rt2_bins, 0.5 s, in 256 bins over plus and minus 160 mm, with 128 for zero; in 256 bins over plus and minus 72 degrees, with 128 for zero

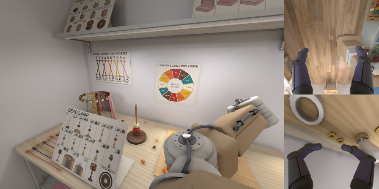R -174 -824 46, 21 -36 -91, 87 49 0, 48, tips 0 -33 130, 0 32 131. L 435 362 254, 0 0 -100, 0 -100 0, 126, tips 0 75 146, 0 -74 147. Base. Head -69 19. Camera 57 -89 550, 34 -88 -33, -93 -36 0

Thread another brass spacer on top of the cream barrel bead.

0 128 128 120 128 128 128 158 128 128 128 128 128 128 128 128 128 128 128 128 0 128 128 128 128 128 128 128 128 128 128 128
